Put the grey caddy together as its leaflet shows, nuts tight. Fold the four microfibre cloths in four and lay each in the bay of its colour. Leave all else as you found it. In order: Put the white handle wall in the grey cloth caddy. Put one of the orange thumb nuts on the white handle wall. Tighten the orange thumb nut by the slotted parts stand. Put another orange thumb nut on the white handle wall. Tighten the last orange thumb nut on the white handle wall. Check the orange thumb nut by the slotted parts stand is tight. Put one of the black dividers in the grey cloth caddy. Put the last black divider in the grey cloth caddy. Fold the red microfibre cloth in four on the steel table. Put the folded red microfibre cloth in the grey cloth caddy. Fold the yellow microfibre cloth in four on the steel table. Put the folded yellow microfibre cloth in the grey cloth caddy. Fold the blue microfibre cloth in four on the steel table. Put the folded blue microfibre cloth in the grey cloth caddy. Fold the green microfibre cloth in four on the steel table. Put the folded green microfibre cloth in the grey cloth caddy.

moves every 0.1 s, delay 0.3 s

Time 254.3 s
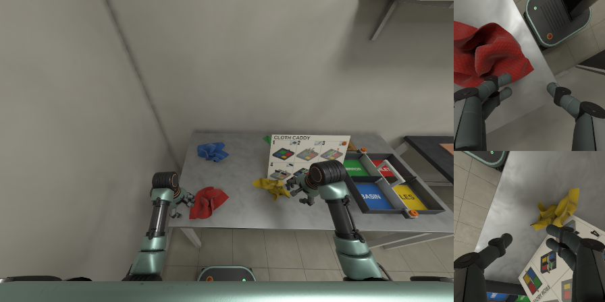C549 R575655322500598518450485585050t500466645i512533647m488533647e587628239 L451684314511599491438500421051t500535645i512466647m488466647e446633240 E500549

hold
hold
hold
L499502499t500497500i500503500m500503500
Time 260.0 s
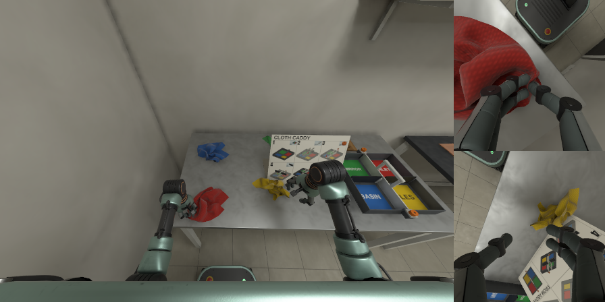C549 R575655322500598518450485585050t500466645i512533647m488533647e587628239 L453696315510599491428501430000t500507646i512493648m488493646e447632241 E500549

L498486504
L498486505
L498486505
L498488504
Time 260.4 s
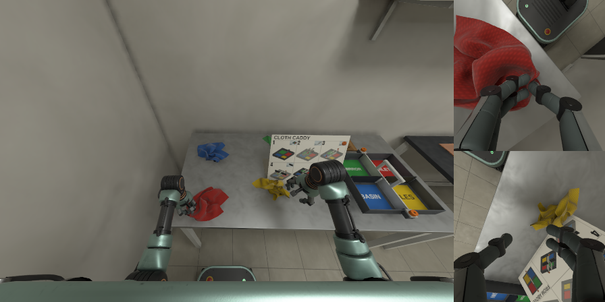C549 R575655322500598518450485585050t500466645i512533647m488533647e587628239 L453690316510599491428501430000t500507646i512493648m488493646e447632243 E500549

L499489503
L499493502
hold
hold
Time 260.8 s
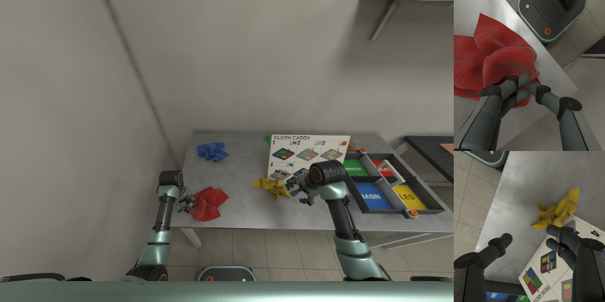C549 R575655322500598518450485585050t500466645i512533647m488533647e587628239 L452685319510599491428501430000t500507646i512493648m488493646e446632245 E500549

hold
hold
L493498499501500498500
L486498500502500496500
L481498500502500495500
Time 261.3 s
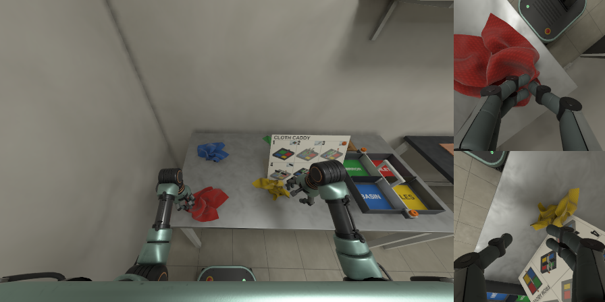C549 R575655322500598518450485585050t500466645i512533647m488533647e587628239 L452684319510599491428501430000t500507646i512493648m488493646e446632245 E500549

L481498500503500495500
L482498500503500495500
L484498500503500495500
L490499500
